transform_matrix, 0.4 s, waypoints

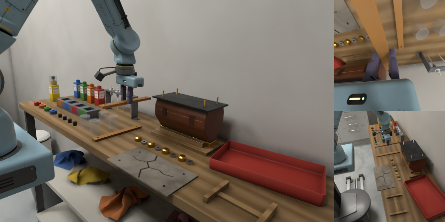R 483 -1 147, 0 0 -100, -1 100 0, 23. Base. Camera -27 -654 350, 72 63 -28, 67 -74 5
matrix: -1.000 -0.012 -0.001 0.483 -0.012 1.000 0.004 -0.001 0.001 0.004 -1.000 0.147; gripper: 0.023
base: 0.000 0.000 0.000

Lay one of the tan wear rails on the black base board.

matrix: -0.966 -0.260 0.001 0.511 -0.260 0.966 0.002 -0.027 -0.001 0.002 -1.000 0.221; gripper: 0.001
